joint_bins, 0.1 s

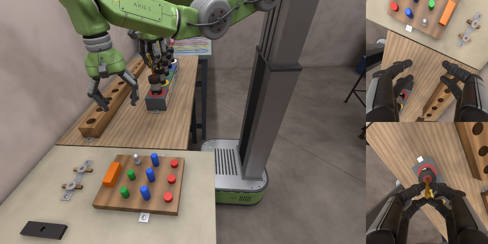R joints -49 -5 81 30 131 133 -150, 386 155 1043, 0 1 -100, 86 -51 0, 3, tips 19 -8 147, 18 11 146, -18 6 146, -18 -6 146. L joints 31 -16 78 50 59 -146 -130, 439 409 1035, 0 -1 -100, 93 37 0, 60, tips 18 38 146, 18 -38 147, -18 -38 147, -18 38 146. Torso joints 832. Base. Camera 191 822 1304, 12 -76 -64, -99 -10 -7

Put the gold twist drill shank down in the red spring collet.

128 128 124 129 131 124 131 0 128 128 128 128 128 128 128 128 128 128 128 128 128 128 128 128 128 128 128 122 128 128 128 128 128 128 128 128 128 128 128 128 128 128 128 128
